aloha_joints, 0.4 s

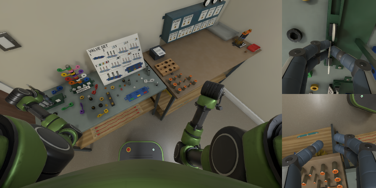R joints 21 -2 137 -29 -102 -147, 383 -391 915, 0 0 -100, -37 93 0, 20, tips 0 -19 145, 12 18 147, -12 18 147. L joints 56 23 87 19 -74 156, 436 676 828, 2 -4 -100, 86 50 0, 0, tips 0 9 145, 12 -6 146, -12 -5 146. Torso joints 562. Base. Head 0 60. Camera 99 1 1551, 50 0 -87, 0 -100 0
[0.979, 0.399, 1.515, 0.331, -1.293, 2.718, 0.00, 0.000, 0.009, 0.145, 0.012, -0.006, 0.146, -0.012, -0.005, 0.146, 0.363, -0.042, 2.383, -0.507, -1.789, -2.570, 0.16, 0.000, -0.019, 0.145, 0.012, 0.018, 0.147, -0.012, 0.018, 0.147, 0.562, 0.000, 0.000, 0.000, -0.001, 1.047]

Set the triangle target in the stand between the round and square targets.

[0.977, 0.397, 1.506, 0.332, -1.283, 2.716, 0.00, 0.000, -0.003, 0.139, 0.012, 0.003, 0.142, -0.012, 0.004, 0.142, 0.362, -0.042, 2.383, -0.508, -1.789, -2.569, 0.16, 0.000, -0.019, 0.146, 0.012, 0.018, 0.147, -0.012, 0.018, 0.147, 0.562, 0.000, 0.000, 0.000, -0.001, 1.047]
